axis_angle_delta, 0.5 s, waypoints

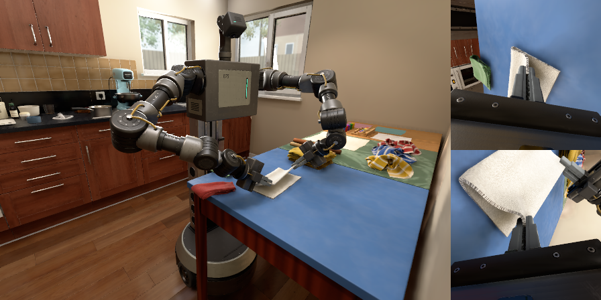R 478 -144 893, 24 83 -51, 0 53 85, 3. L 458 77 894, -65 -17 -74, 74 3 -67, 3. Base. Camera 905 -738 1266, -71 62 -33, 66 75 2

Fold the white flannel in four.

right position: 1.9 0.2 -2.2; rotation: -0.03 0.82 -0.58 9.0; gripper: 0.0
left position: 1.8 0.2 -2.3; rotation: -0.07 1.00 0.01 2.7; gripper: 0.1
base: 0.0 0.0 0.0
